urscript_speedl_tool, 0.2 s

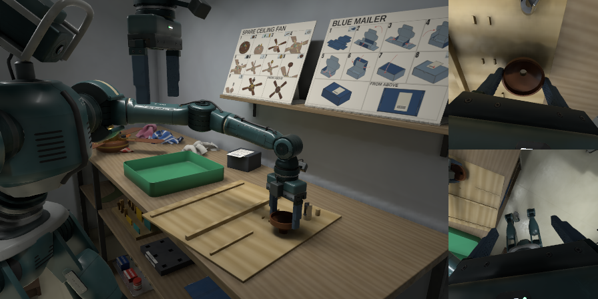R -112 54 564, 0 100 0, -24 0 -97, 110. L 172 425 824, 0 100 0, 55 -1 -84, 80. Base. Camera 477, 0 26 96, 100 -1 0

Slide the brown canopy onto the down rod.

speedl(in_tool([0.000, 0.000, 0.000, 0.00, 0.00, 0.00]), a=5) # right
rq_move(0) # right
speedl(in_tool([0.003, -0.008, -0.129, 0.00, 0.00, 0.00]), a=5) # left
rq_move(94) # left
set_base([0.000, 0.000, 0.00])
